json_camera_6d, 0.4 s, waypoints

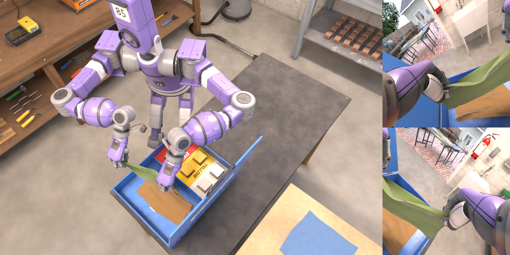R -278 145 1197, 5 55 83, -47 75 -46, 0, tips 16 40 123, 24 55 124, 6 55 124, -10 43 56. L -94 221 1135, 6 55 84, 47 -75 46, 1, tips 17 -40 122, 23 -56 124, 6 -55 124, -10 -43 56. Base. Camera 1300, -6 -55 -83
{"right": {"position": [-0.278, 0.145, 1.197], "rotation": [0.881, 0.368, -0.298, -0.470, 0.751, -0.463], "gripper": 0.000, "thumb": [0.016, 0.040, 0.123], "index": [0.024, 0.055, 0.124], "middle": [0.006, 0.055, 0.124], "ring": [-0.010, 0.043, 0.056]}, "left": {"position": [-0.094, 0.221, 1.135], "rotation": [-0.882, -0.365, 0.298, 0.468, -0.753, 0.462], "gripper": 0.001, "thumb": [0.017, -0.040, 0.122], "index": [0.023, -0.056, 0.124], "middle": [0.006, -0.055, 0.124], "ring": [-0.010, -0.043, 0.056]}, "base": [0.000, 0.000, 0.000]}

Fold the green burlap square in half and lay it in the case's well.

{"right": {"position": [-0.285, 0.198, 1.172], "rotation": [0.775, 0.503, -0.383, -0.629, 0.668, -0.397], "gripper": 0.000, "thumb": [0.016, 0.047, 0.120], "index": [0.022, 0.051, 0.123], "middle": [0.006, 0.051, 0.122], "ring": [-0.010, 0.043, 0.056]}, "left": {"position": [-0.123, 0.304, 1.092], "rotation": [-0.773, -0.501, 0.388, 0.631, -0.667, 0.397], "gripper": 0.000, "thumb": [0.016, -0.045, 0.120], "index": [0.022, -0.054, 0.123], "middle": [0.006, -0.053, 0.122], "ring": [-0.010, -0.044, 0.056]}, "base": [0.000, 0.000, 0.000]}
